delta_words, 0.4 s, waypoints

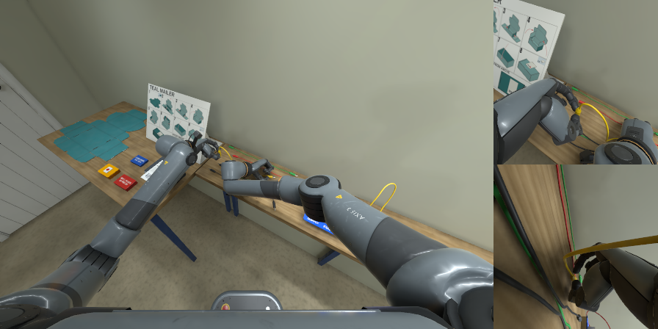R 109 614 479, 71 68 -19, 42 -20 88, 3, tips 17 33 107, 25 62 109, 6 44 70, -13 40 62. L -117 497 506, 71 70 4, 21 -16 -96, 0, tips 17 -36 108, 25 -56 109, 6 -46 62, -14 -44 56. Base. Head 0 48. Camera 624, 0 74 67, 100 0 0

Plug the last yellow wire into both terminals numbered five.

R right 2 up 1 tipaway 0 open 3t500497501i500502500m500500504r500500504 L right 0t504487493i499512492m500500500r500500499
